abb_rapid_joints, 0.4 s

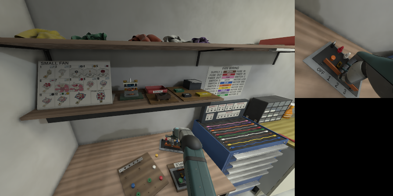R joints 10 66 61 30 3, 744 -107 57, -23 7 -97, 95 -21 -24, 0, tips 15 40 124, 21 54 126, 4 54 125. Torso joints 704. Base. Camera 33 169 872, 92 -4 -39, -4 -100 0
MoveAbsJ [10.3,66.2,60.8,30.0,3.0], vmax, fine, tool0;
g_MoveTo 0.0;
Set_thumb [15.2,39.9,124.2];
Set_index [20.7,53.7,125.6];
Set_middle [4.1,53.8,125.3];
Set_torso [703.5];
Set_base [0.0,0.0,0.0];

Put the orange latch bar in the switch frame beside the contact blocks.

MoveAbsJ [10.1,67.4,59.9,29.5,1.1], vmax, fine, tool0;
Set_thumb [16.4,55.0,118.7];
Set_index [20.1,44.0,121.6];
Set_middle [4.4,47.7,122.3];
Set_base [0.2,0.0,0.0];
